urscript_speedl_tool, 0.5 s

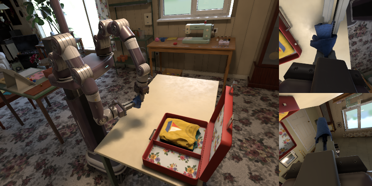R -111 587 799, 81 5 58, -57 -14 81, 12. L -60 588 835, -18 98 7, -56 -16 81, 13. Base. Camera 770, -6 54 84, 99 11 0

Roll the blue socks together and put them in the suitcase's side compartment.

speedl(in_tool([0.000, 0.000, 0.000, 0.00, 0.00, 0.00]), a=5) # right
rq_move(221) # right
speedl(in_tool([-0.025, -0.001, -0.001, 0.00, 0.00, 0.00]), a=5) # left
rq_move(226) # left
set_base([0.000, 0.000, 0.000])
